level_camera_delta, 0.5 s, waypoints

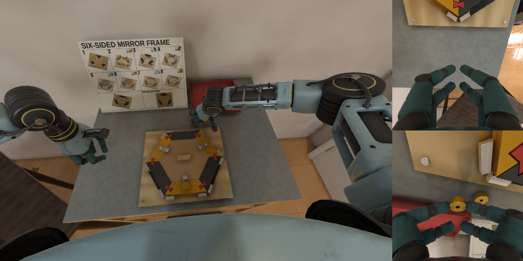R 32 557 424, -13 91 39, -94 1 -33, 20, tips 18 -18 108, 19 19 109, -19 12 106, -19 -13 105. L -313 448 191, 0 100 0, 10 0 -99, 7, tips 19 12 131, 19 -11 131, -19 -12 131, -19 11 131. Base. Head -5 58. Camera 588, 0 85 53, 100 0 0

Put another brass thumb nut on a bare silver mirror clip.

R497466432483403482485t500503498i500494497m500501501r500499501 L500500500500500500501i500500500m500500500r500500500 B500500500
